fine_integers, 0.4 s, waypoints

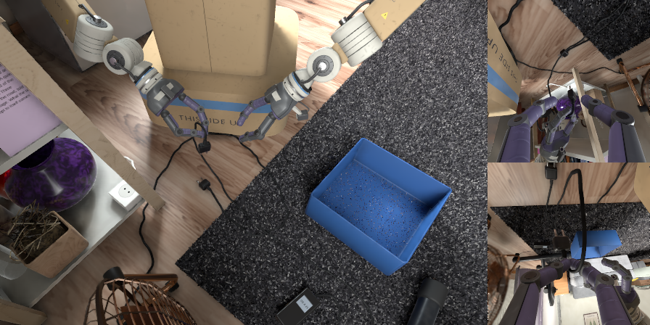R 443 37 242, 28 71 -64, -87 47 15, 0, tips 0 -4 144, 0 6 146. L 419 135 242, 23 -69 -69, 97 25 7, 37, tips 0 27 146, 0 -26 147. Camera 902 217 792, -57 -10 -82, -15 99 -1
44287,3740,24197,-11388,20885,7166,0,0,-415,14376,0,606,14606,41918,13546,24204,15002,18717,-5616,3714,0,2733,14596,0,-2640,14654

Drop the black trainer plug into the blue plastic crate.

44545,7030,24579,-12071,20495,7583,0,0,856,13714,0,-1715,13268,42341,12547,23555,12681,19669,-5861,3763,0,2755,14602,0,-2674,14661
